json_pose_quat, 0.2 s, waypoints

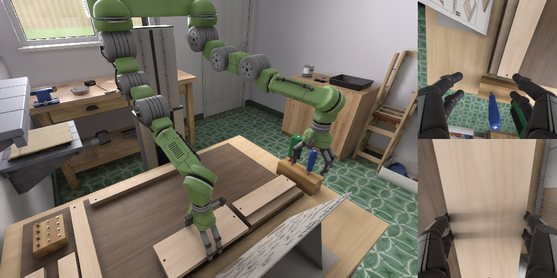R 639 -190 47, -1 1 -100, 100 -1 -1, 124, tips 18 -71 147, 18 70 147, -18 70 147, -18 -70 147. L 710 254 199, 0 0 -100, -98 -21 0, 89, tips 18 52 147, 18 -52 147, -18 -52 147, -18 52 147. Base. Camera 1021 -424 700, -70 49 -52, 57 82 -1
{"right": {"position": [0.639, -0.190, 0.047], "rotation": [0.006, -0.710, -0.704, 0.002], "gripper": 0.124, "thumb": [0.018, -0.071, 0.147], "index": [0.018, 0.070, 0.147], "middle": [-0.018, 0.070, 0.147], "ring": [-0.018, -0.070, 0.147]}, "left": {"position": [0.710, 0.254, 0.199], "rotation": [0.002, -0.776, 0.630, 0.000], "gripper": 0.089, "thumb": [0.018, 0.052, 0.147], "index": [0.018, -0.052, 0.147], "middle": [-0.018, -0.052, 0.147], "ring": [-0.018, 0.052, 0.147]}, "base": [0.000, 0.000, 0.000]}

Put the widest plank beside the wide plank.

{"right": {"position": [0.638, -0.190, 0.047], "rotation": [0.001, -0.707, -0.708, -0.001], "gripper": 0.126, "thumb": [0.018, -0.073, 0.148], "index": [0.018, 0.073, 0.147], "middle": [-0.018, 0.073, 0.147], "ring": [-0.018, -0.073, 0.147]}, "left": {"position": [0.709, 0.255, 0.199], "rotation": [0.003, -0.773, 0.635, -0.002], "thumb": [0.018, 0.053, 0.147], "ring": [-0.018, 0.053, 0.147]}}
